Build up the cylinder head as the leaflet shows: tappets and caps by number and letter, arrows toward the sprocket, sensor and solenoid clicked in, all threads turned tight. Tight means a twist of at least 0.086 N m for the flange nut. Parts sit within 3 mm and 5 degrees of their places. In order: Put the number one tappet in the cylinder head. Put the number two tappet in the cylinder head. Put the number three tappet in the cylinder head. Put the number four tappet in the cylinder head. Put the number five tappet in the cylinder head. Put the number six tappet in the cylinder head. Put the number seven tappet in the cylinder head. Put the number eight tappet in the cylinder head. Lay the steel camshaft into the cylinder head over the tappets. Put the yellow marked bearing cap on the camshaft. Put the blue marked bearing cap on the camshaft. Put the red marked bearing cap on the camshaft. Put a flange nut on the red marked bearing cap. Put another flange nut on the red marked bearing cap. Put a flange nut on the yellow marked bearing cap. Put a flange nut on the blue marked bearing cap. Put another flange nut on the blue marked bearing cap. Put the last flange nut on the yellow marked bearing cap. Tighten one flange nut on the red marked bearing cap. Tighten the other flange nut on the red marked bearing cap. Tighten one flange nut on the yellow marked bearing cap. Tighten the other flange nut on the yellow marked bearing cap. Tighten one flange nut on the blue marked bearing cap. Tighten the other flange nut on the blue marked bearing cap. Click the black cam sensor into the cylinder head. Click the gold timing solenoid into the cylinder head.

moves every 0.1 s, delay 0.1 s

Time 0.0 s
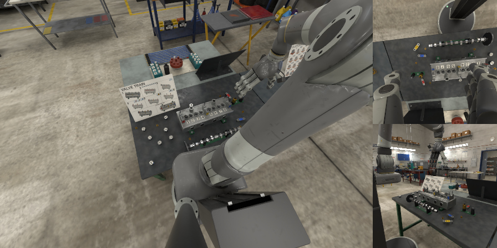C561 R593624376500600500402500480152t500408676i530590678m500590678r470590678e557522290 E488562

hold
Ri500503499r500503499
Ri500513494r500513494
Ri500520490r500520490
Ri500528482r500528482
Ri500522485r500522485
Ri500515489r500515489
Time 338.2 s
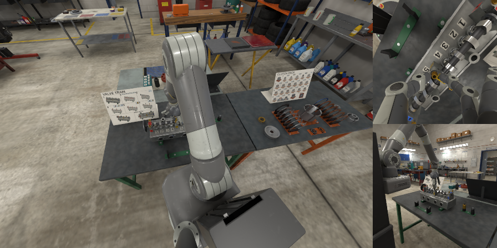C554 R482686394500600501422500563019t500478676i530622659m500520678r470624657e501540335 E474555

R500500500499444500500
R500500500499444500500
R500501500500444500500
R500501499500444500500t500503500i500503498m500496500e514502505
R500501499500444500500t500504500m500495500
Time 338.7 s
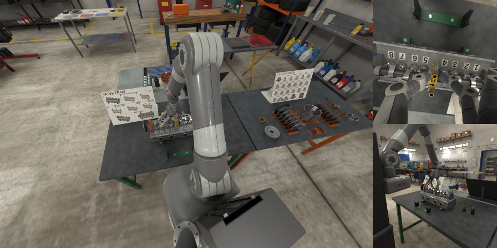C554 R482686394500600500408500460019t500478676i530622659m500520678r470624657e512541339 E474555

R500500500500448500500t500504500m500495500
R501500500500467500500t500499500m500495500
R500500500500491500500m500495500
R499501500500521500500t500501500m500497499
R500501501500546500500t500505499i500496503m500494497r500497503
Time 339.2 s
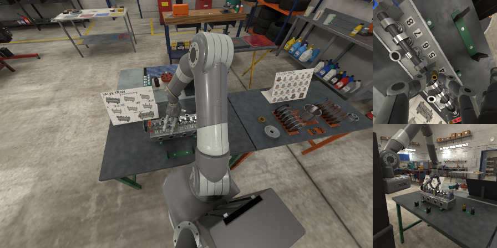C554 R482686393500600500458500409012t500480676i530624657m500515678r470624657e517542341 E474555

R500500501500556500500t500509497i500493506m500490495r500493506
R500499501500557500500i500492506m500489495r500493506
R500499501500557500500i500492506m500488495r500492506
R500499500500556500500i500492506r500492506
R500499500500556500500i500492505r500492506
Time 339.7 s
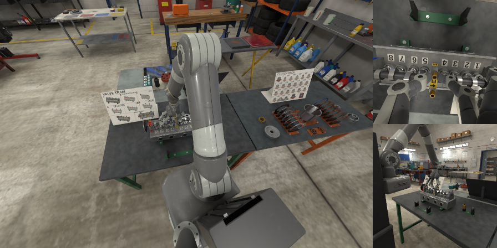C554 R482687394500600500401500487009t500482675i530616663m500514678r470617663e509541338 E474555

R500499501500556500500i500492505r500492505
R501499501500556500500i500492505r500492505
R501499500500556500500i500492505r500492505
R501499500500556500500t500507498i500492504r500492505
R501499500500556500500i500492504r500492504e477502491
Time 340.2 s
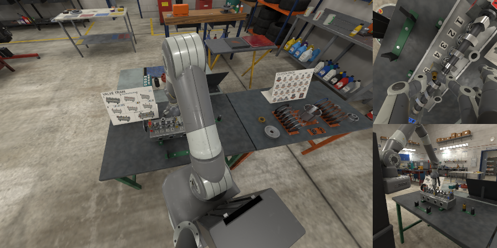C554 R482687394500600500443500582009t500482675i530605671m500514678r470605671e499541335 E474555

R501499500500556500500i500493504
R501499499500556499500
R501499499500556499500i500497502r500496501
R501499500500556500500
R501499499500556500500
